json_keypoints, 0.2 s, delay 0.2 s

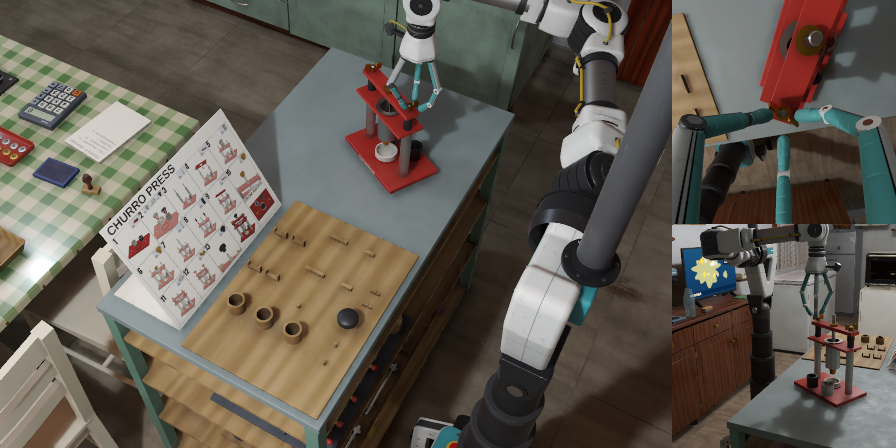R 475 -447 272, 0 0 -100, -65 -76 0, 29, tips 0 -21 199, 17 11 199, -18 10 199. Base. Camera -22 767 1461, 31 -54 -78, -87 -50 0
{"arm": {"points": [475.3, -447.1, 392.4, 490.5, -428.6, 272.4, 459.0, -465.5, 272.5], "thumb": [0.0, -20.8, 199.2], "index": [17.5, 10.6, 198.9], "middle": [-18.0, 10.2, 199.2]}, "base": [0.0, 0.0, 0.000]}

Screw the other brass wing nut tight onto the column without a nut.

{"arm": {"points": [478.4, -440.3, 384.7, 501.9, -436.1, 264.6, 454.3, -445.1, 264.7], "thumb": [0.0, -20.6, 199.2], "index": [17.6, 10.6, 198.9], "middle": [-18.0, 10.1, 199.3]}, "base": [0.0, 0.1, 0.000]}
